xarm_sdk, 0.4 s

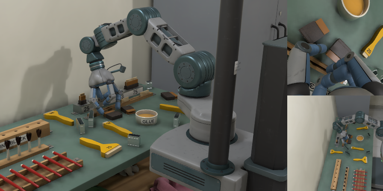R 572 -59 32, -42 4 -91, 8 100 0, 61, tips 0 -41 157, -15 0 128, 0 39 158, 23 0 97. Base. Camera -534 1012 615, 62 -72 -33, -75 -66 2
arm.set_servo_cartesian([572.1, -59.1, 32.1, 179.8, -25.1, 175.3])
arm.set_gripper_position(324)
arm.move_thumb(0.0, -41.3, 157.3)
arm.move_index(-15.0, 0.0, 128.3)
arm.move_middle(0.0, 38.9, 157.9)
arm.move_ring(22.9, 0.0, 96.7)
base.move(0.0, 0.0, 0.0)

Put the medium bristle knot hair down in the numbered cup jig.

arm.set_servo_cartesian([572.7, -58.7, 22.0, 179.8, -24.9, 175.3])
arm.set_gripper_position(326)
arm.move_thumb(0.0, -41.5, 157.3)
arm.move_index(-18.4, 0.0, 125.0)
arm.move_middle(0.0, 39.0, 157.8)
arm.move_ring(23.6, 0.0, 98.5)
